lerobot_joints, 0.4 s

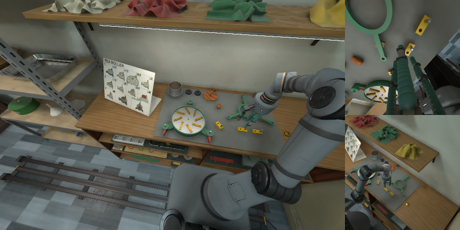R joints 66 -59 20 106 -14 63 -4, 470 -180 86, 3 3 -100, -37 -93 -4, 49. Torso joints 690. Base. Camera 13 182 675, 58 11 -81, 18 -98 0
{"j1.pos": 66.2, "j2.pos": -58.6, "j3.pos": 19.5, "j4.pos": 105.6, "j5.pos": -14.5, "j6.pos": 62.5, "j7.pos": -4.3, "grip.pos": 38, "t1.pos": 690.2, "forward.pos": 0.0, "left.pos": 0.0, "turn_left.pos": 0.0}

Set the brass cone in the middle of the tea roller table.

{"j1.pos": 69.5, "j2.pos": -48.1, "j3.pos": 26.5, "j4.pos": 94.7, "j5.pos": -16.8, "j6.pos": 68.1, "j7.pos": -19.4, "grip.pos": 38, "t1.pos": 690.0, "forward.pos": 0.0, "left.pos": 0.1, "turn_left.pos": 0.0}
